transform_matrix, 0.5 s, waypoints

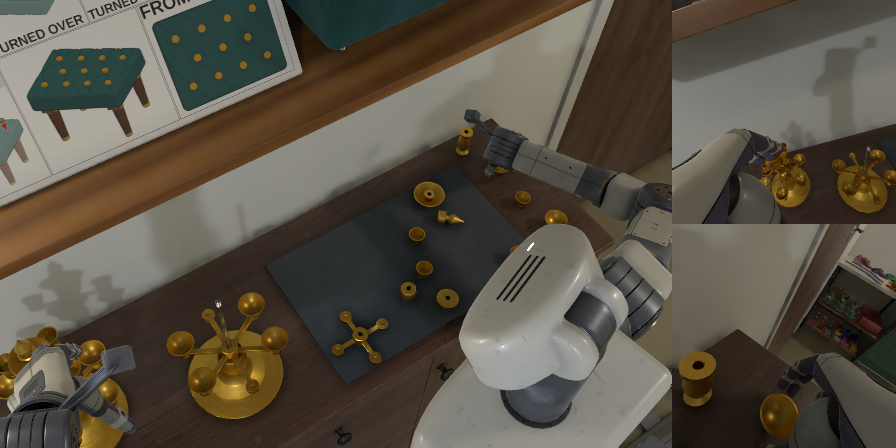R 495 -611 36, 22 -1 -98, 0 -100 1, 59, tips 16 9 124, 24 84 125, 6 84 125, -10 40 66, -22 39 59. L 400 361 521, 0 -34 -94, -100 0 0, 96, tips 15 12 123, 21 -106 124, 4 -106 125, -13 -107 122, -28 -104 102. Base. Camera -28 391 1351, 41 -39 -83, -68 -73 1
right matrix: 0.975 -0.004 0.221 0.495 -0.003 -1.000 -0.007 -0.611 0.221 0.006 -0.975 0.036; gripper: 0.059; thumb: 0.016 0.009 0.124; index: 0.024 0.084 0.125; middle: 0.006 0.084 0.125; ring: -0.010 0.040 0.066; little: -0.022 0.039 0.059
left matrix: 0.004 -1.000 0.002 0.400 -0.939 -0.004 -0.343 0.361 0.343 -0.001 -0.939 0.521; gripper: 0.096; thumb: 0.015 0.012 0.123; index: 0.021 -0.106 0.124; middle: 0.004 -0.106 0.125; ring: -0.013 -0.107 0.122; little: -0.028 -0.104 0.102
base: 0.000 0.000 0.000

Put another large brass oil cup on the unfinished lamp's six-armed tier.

right matrix: 0.975 -0.004 0.221 0.495 -0.003 -1.000 -0.007 -0.611 0.221 0.007 -0.975 0.034; gripper: 0.049; thumb: 0.015 0.014 0.124; index: 0.024 0.079 0.125; middle: 0.006 0.079 0.125; ring: -0.010 0.040 0.065; little: -0.021 0.039 0.059
left matrix: 0.004 -1.000 0.003 0.400 -0.939 -0.005 -0.343 0.361 0.343 -0.001 -0.939 0.521
